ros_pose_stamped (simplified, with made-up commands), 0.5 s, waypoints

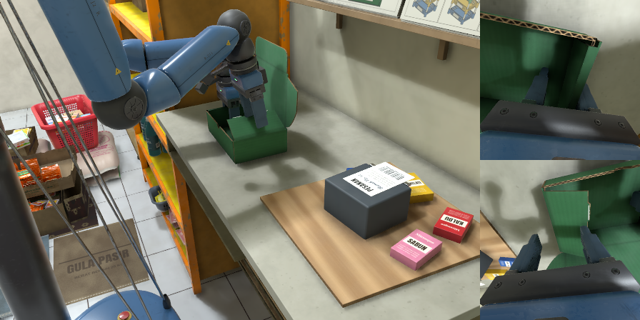R 480 -113 983, 17 -4 -98, 17 99 -1, 67. L 515 80 885, 0 -1 -100, 16 99 -1, 40. Base. Camera -17 -949 1401, 41 77 -48, 86 -50 -6
right_pose: {position: {x: 0.4803, y: -0.1133, z: 0.9829}, orientation: {x: 0.082, y: 0.993, z: -0.011, w: 0.088}}
right_gripper: {position: 0.0670}
left_pose: {position: {x: 0.5150, y: 0.0804, z: 0.8845}, orientation: {x: 0.080, y: 0.997, z: -0.006, w: 0.002}}
left_gripper: {position: 0.0401}
base: {forward: 0.0000, left: 0.0000, turn_left: 0.000}

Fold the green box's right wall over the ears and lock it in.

right_pose: {position: {x: 0.4831, y: -0.1058, z: 0.9438}, orientation: {x: 0.081, y: 0.994, z: -0.028, w: 0.075}}
right_gripper: {position: 0.0673}
left_pose: {position: {x: 0.5142, y: 0.0795, z: 0.8789}, orientation: {x: 0.080, y: 0.997, z: -0.003, w: 0.001}}
